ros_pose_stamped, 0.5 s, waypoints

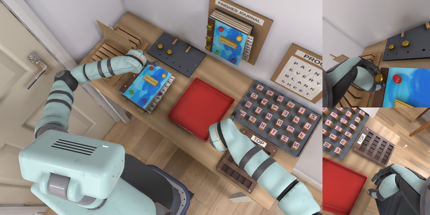R 392 -157 168, 28 65 -71, -28 -65 -70, 19, tips 12 24 104, 20 55 105, 5 56 105. L 549 276 64, 1 0 -100, -71 -71 0, 19, tips 12 -23 104, 21 -55 105, 5 -55 105. Base. Camera 163 -223 1029, 24 29 -92, 54 -83 -12
right_pose: {position: {x: 0.3916, y: -0.1573, z: 0.1676}, orientation: {x: -0.905, y: 0.187, z: -0.078, w: 0.373}}
right_gripper: {position: 0.0193}
right_thumb: {thumb_x: 0.0125, thumb_y: 0.0236, thumb_z: 0.1042}
right_index: {index_x: 0.0200, index_y: 0.0555, index_z: 0.1052}
right_middle: {middle_x: 0.0054, middle_y: 0.0556, middle_z: 0.1052}
left_pose: {position: {x: 0.5488, y: 0.2757, z: 0.0640}, orientation: {x: 0.924, y: -0.382, z: 0.003, w: 0.001}}
left_gripper: {position: 0.0191}
left_thumb: {thumb_x: 0.0123, thumb_y: -0.0234, thumb_z: 0.1044}
left_index: {index_x: 0.0206, index_y: -0.0549, index_z: 0.1053}
left_middle: {middle_x: 0.0048, middle_y: -0.0553, middle_z: 0.1050}
base: {forward: 0.0000, left: 0.0000, turn_left: 0.000}

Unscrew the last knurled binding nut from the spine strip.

right_pose: {position: {x: 0.3916, y: -0.1574, z: 0.1675}, orientation: {x: -0.905, y: 0.187, z: -0.078, w: 0.373}}
right_gripper: {position: 0.0198}
right_thumb: {thumb_x: 0.0123, thumb_y: 0.0234, thumb_z: 0.1043}
right_index: {index_x: 0.0202, index_y: 0.0560, index_z: 0.1055}
right_middle: {middle_x: 0.0054, middle_y: 0.0558, middle_z: 0.1053}
left_pose: {position: {x: 0.5487, y: 0.2766, z: 0.0634}, orientation: {x: 0.877, y: -0.480, z: 0.000, w: 0.003}}
left_gripper: {position: 0.0269}
left_thumb: {thumb_x: 0.0133, thumb_y: -0.0193, thumb_z: 0.1041}
left_index: {index_x: 0.0206, index_y: -0.0593, index_z: 0.1053}
left_middle: {middle_x: 0.0049, middle_y: -0.0582, middle_z: 0.1050}
